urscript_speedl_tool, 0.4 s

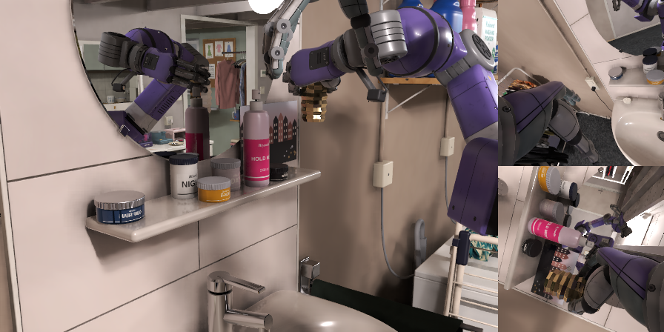R 119 41 971, 10 36 93, -99 0 11, 39, tips 15 11 125, 21 65 126, 4 65 125, -13 63 122. L 85 0 569, 0 100 0, 99 0 13, 96, tips 15 12 123, 21 -106 124, 4 -106 125, -13 -107 122. Camera 1436, 0 20 98, 100 1 0

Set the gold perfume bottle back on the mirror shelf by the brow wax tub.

speedl(in_tool([-0.015, 0.053, 0.138, -0.20, 0.00, -0.07]), a=5) # right
rq_move(190) # right
set_thumb([-0.004, 0.000, 0.000]) # right
set_index([0.000, 0.000, 0.000]) # right
set_middle([0.000, 0.000, 0.000]) # right
set_ring([0.000, 0.000, 0.000]) # right
speedl(in_tool([0.000, 0.000, 0.000, 0.00, 0.00, 0.00]), a=5) # left
rq_move(0) # left
set_thumb([0.000, 0.000, 0.000]) # left
set_index([0.000, 0.000, 0.000]) # left
set_middle([0.000, 0.000, 0.000]) # left
set_ring([0.000, 0.000, 0.000]) # left
